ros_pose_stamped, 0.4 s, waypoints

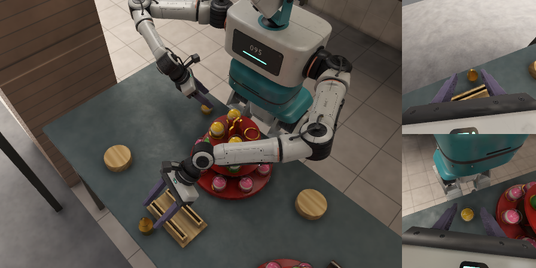R 236 -132 865, -48 32 -82, 55 84 0, 70. L 726 88 902, 64 -20 -74, -30 -95 0, 70. Base. Camera 914 458 1832, -44 -40 -80, -68 73 0
right_pose: {position: {x: 0.2360, y: -0.1323, z: 0.8654}, orientation: {x: -0.272, y: -0.913, z: -0.087, w: 0.290}}
right_gripper: {position: 0.0697}
left_pose: {position: {x: 0.7261, y: 0.0882, z: 0.9024}, orientation: {x: 0.921, y: -0.143, z: 0.357, w: 0.055}}
left_gripper: {position: 0.0703}
base: {forward: 0.0000, left: 0.0000, turn_left: 0.000}

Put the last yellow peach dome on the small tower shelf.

right_pose: {position: {x: 0.2358, y: -0.1334, z: 0.8648}, orientation: {x: -0.272, y: -0.913, z: -0.086, w: 0.290}}
left_pose: {position: {x: 0.7501, y: 0.0695, z: 0.8989}, orientation: {x: 0.916, y: -0.147, z: 0.368, w: 0.058}}
base: {forward: -0.0002, left: 0.0000, turn_left: 0.000}
